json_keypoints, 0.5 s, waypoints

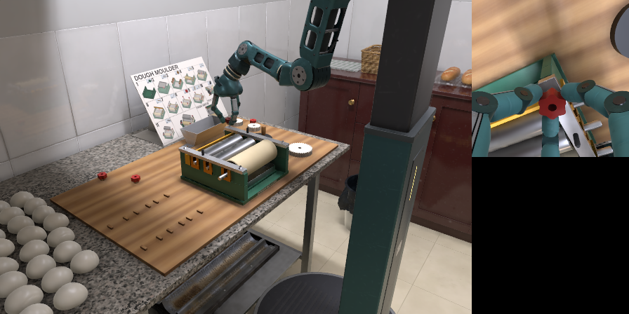R 459 -55 157, 1 0 -100, -85 -52 0, 24, tips 0 -18 152, 19 11 152, -18 11 151. Base. Camera -318 969 644, 53 -72 -44, -81 -58 -1
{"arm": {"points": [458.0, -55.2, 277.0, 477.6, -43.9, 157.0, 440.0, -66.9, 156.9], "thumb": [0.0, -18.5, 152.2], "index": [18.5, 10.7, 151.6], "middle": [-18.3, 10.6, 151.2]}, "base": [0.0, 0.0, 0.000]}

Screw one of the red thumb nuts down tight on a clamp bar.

{"arm": {"points": [456.9, -55.3, 276.5, 462.7, -41.0, 156.7, 452.1, -67.9, 156.4], "thumb": [0.0, -8.2, 147.6], "index": [-0.5, 4.7, 142.6], "middle": [-0.4, 5.6, 142.6]}, "base": [0.1, 0.0, 0.000]}
